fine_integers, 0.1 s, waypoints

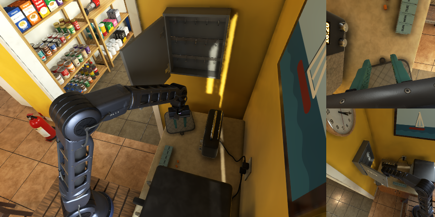R 662 -433 155, -21 -8 -97, -38 92 0, 41. Camera 101 -623 1031, 57 28 -77, 31 -94 -12
66192,-43258,15493,5696,-28626,624,4062

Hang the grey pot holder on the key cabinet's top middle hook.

68565,-42605,11372,6091,-28449,771,4062
